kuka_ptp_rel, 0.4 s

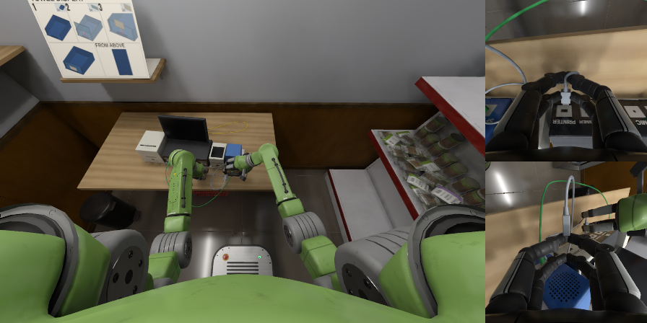R joints -14 -15 61 45 70 -91 -48, 499 74 98, 9 70 -71, 9 70 71, 0, tips 19 -6 146, 18 8 146, -18 5 145, -18 -4 145. L joints 6 -20 49 70 34 -101 -71, 504 228 39, 25 -3 -97, 12 99 0, 0, tips 19 4 146, 18 -5 147, -18 -13 146, -18 13 146. Torso joints 826. Base. Camera 102 1 809, 53 0 -85, 0 -100 0

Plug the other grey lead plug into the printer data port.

R: PTP_REL {A1 0.01, A2 0.06, A3 -0.03, A4 -0.04, A5 0.01, A6 0.00, A7 -0.01}
L: PTP_REL {A1 -1.51, A2 7.52, A3 0.12, A4 -8.04, A5 1.57, A6 -6.06, A7 3.59}
